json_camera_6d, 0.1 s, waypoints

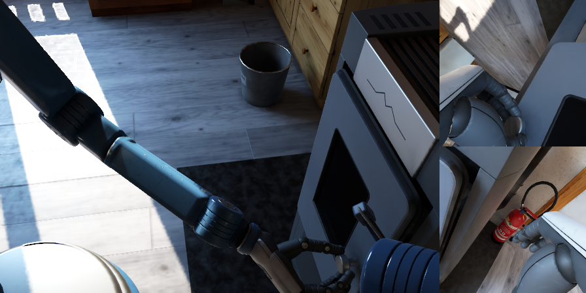R 307 273 622, -2 67 74, 99 -11 12, 136, tips 21 -15 175, 30 148 177, 6 149 178, -18 150 173, -40 147 146. L 251 250 881, 98 -11 15, -14 -98 15, 29, tips 21 -40 176, 30 -89 178, 6 -91 178, -18 -84 173, -39 -87 155. Camera 1431, 2 -67 -74
{"right": {"position": [0.307, 0.273, 0.622], "rotation": [-0.158, -0.735, 0.659, 0.987, -0.106, 0.119], "gripper": 0.136, "thumb": [0.021, -0.015, 0.175], "index": [0.030, 0.148, 0.177], "middle": [0.006, 0.149, 0.178], "ring": [-0.018, 0.150, 0.173], "little": [-0.040, 0.147, 0.146]}, "left": {"position": [0.251, 0.250, 0.881], "rotation": [-0.126, 0.172, 0.977, -0.135, -0.979, 0.155], "gripper": 0.029, "thumb": [0.021, -0.040, 0.176], "index": [0.030, -0.089, 0.178], "middle": [0.006, -0.091, 0.178], "ring": [-0.018, -0.084, 0.173], "little": [-0.039, -0.087, 0.155]}}

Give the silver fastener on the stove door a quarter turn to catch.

{"right": {"position": [0.307, 0.274, 0.622], "rotation": [-0.158, -0.734, 0.660, 0.987, -0.106, 0.119], "gripper": 0.136, "thumb": [0.021, -0.015, 0.175], "index": [0.030, 0.148, 0.177], "middle": [0.006, 0.149, 0.178], "ring": [-0.018, 0.150, 0.173], "little": [-0.040, 0.147, 0.146]}, "left": {"position": [0.252, 0.251, 0.881], "rotation": [-0.069, 0.458, 0.886, -0.159, -0.882, 0.443], "gripper": 0.014, "thumb": [0.024, -0.076, 0.163], "index": [0.029, -0.070, 0.171], "middle": [0.006, -0.080, 0.174], "ring": [-0.018, -0.084, 0.173], "little": [-0.039, -0.087, 0.155]}}
